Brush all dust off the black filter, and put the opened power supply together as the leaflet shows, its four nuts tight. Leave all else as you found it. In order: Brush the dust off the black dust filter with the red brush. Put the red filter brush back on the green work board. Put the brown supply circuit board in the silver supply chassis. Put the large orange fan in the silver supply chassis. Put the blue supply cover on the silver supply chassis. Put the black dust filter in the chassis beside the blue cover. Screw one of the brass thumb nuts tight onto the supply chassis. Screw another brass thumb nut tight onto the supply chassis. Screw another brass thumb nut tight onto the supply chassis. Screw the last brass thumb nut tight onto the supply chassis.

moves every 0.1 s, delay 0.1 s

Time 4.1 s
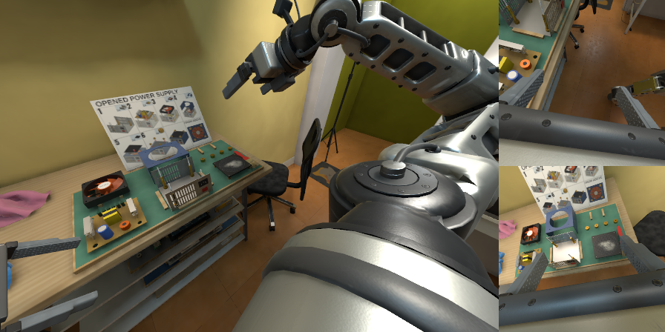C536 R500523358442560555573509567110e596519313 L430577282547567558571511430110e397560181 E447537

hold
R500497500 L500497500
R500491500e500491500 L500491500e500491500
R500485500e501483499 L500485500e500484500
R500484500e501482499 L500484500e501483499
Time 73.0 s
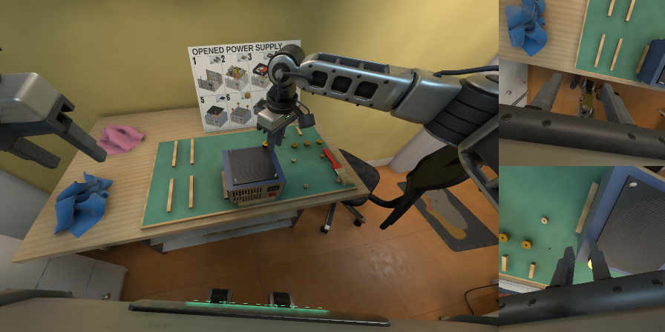C551 R520585338501600500429500430024e581531301 L432550296497599516598500518061e374521255 E503551

R488500509
R496500504500499500500
hold
hold
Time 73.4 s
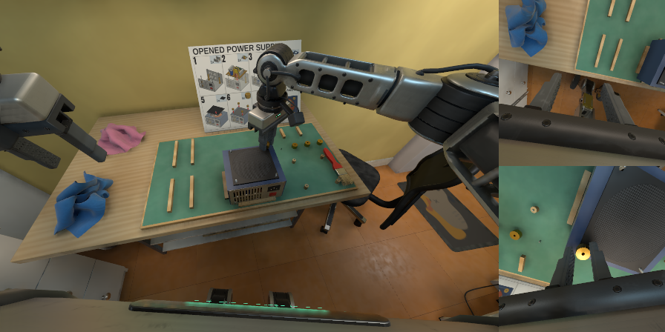C551 R515585340500600500431500427024e577531303 L432550296498599516598500518061e374521255 E503551

R495500505
R492500511
R494500512
R501499512
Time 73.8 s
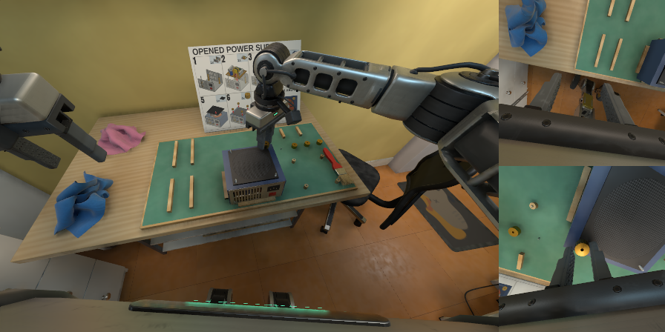C551 R513585342500600499431500427025e574531303 L432550296498599516598500518061e374521255 E503551

R510500513
R516500513
R519500504
R519500493
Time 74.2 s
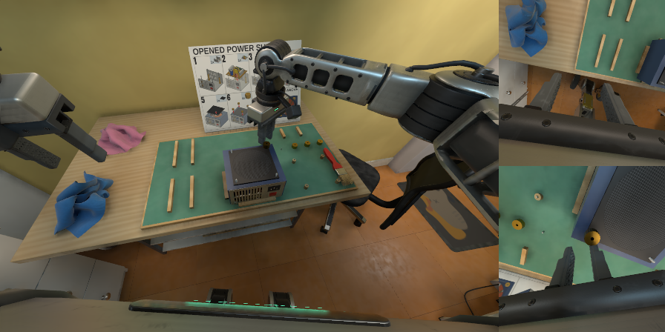C551 R515585346500600500431500427024e574531304 L432550296498599516598499518061e374521255 E503551

R519500486
R516500484
R508500485
R500500486
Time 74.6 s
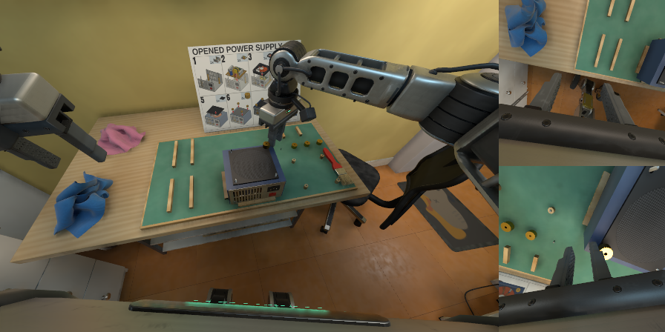C551 R522585343500600500431500427024e581531301 L432550296498599516598500518061e374521255 E503551

R491500485
R484500486
R480500496
R482500507
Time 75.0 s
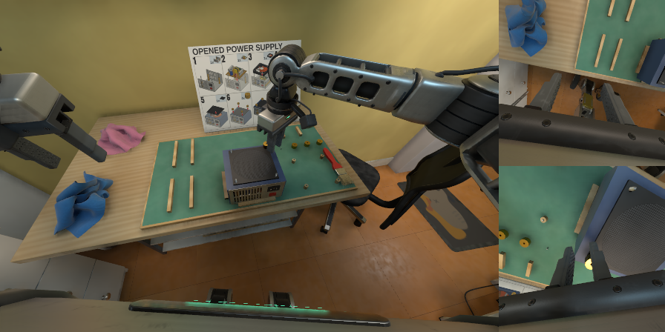C551 R519585337500600500431500427024e582531301 L432550296498599516598500518061e374521255 E503551

R489500509
hold
hold
hold
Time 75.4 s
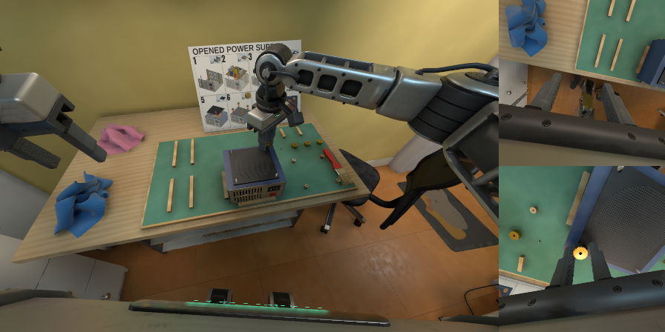C551 R515585339500600500431500427024e577531303 L432550296498599516598500518061e374521255 E503551

R501500500500500500476
hold
hold
hold
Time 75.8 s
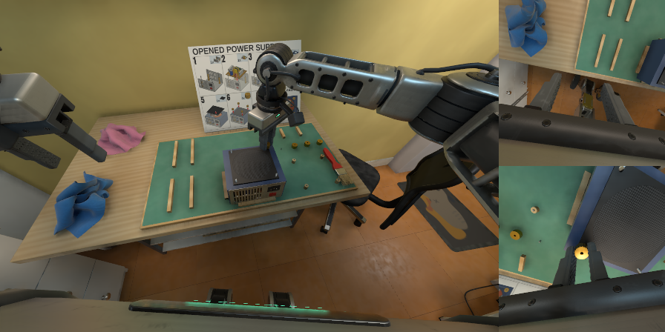C551 R515585339500600500431500427019e577531303 L432550296498599516598500518061e374521255 E503551

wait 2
R500500499500523500500
R500500499500546500500
R499500499500556500500
R499500499500557500500
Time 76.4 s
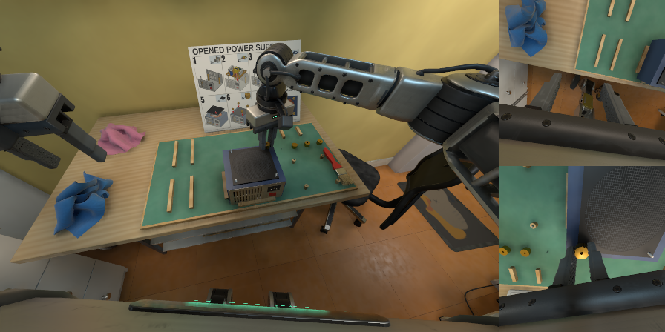C551 R515585339500600500408500461019e577532303 L432550296498599516598500518061e374521255 E503551

R499500499500557500500
R499500499500558500500
R499500499500558500500
R498500499500557500500
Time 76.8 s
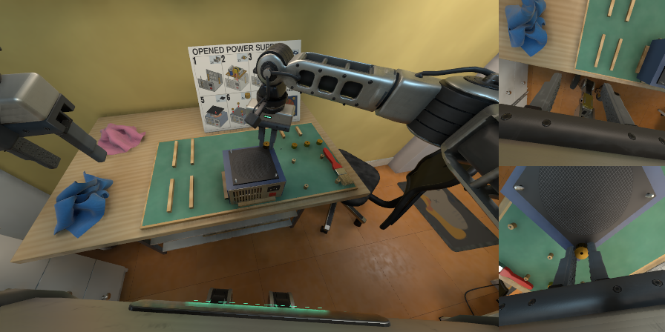C551 R515585339500600500409500542019e577532303 L432550296498599516598500518061e374521255 E503551

R498500499500557500500
R498500499500557500500
R498500499500557500500
R498500499500557500500
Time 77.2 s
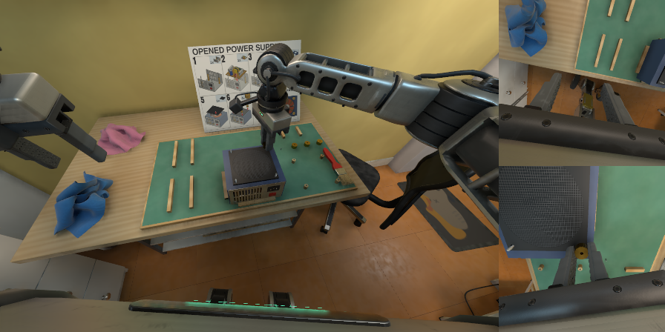C551 R515585339500600500459500591019e577533302 L432550296497599516598500518061e374521255 E503551

R498500500500558500500
R498500500500558500500e497507500
R498500500500558500500
R498500500500554501500
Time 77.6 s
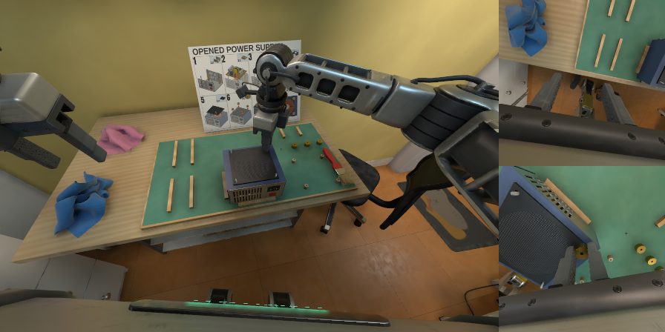C551 R515585339501600500548500588019e576535302 L432550296498599516598500518061e374521255 E503551

R498500500500536501500
R499500500500515500500
R499500499
hold
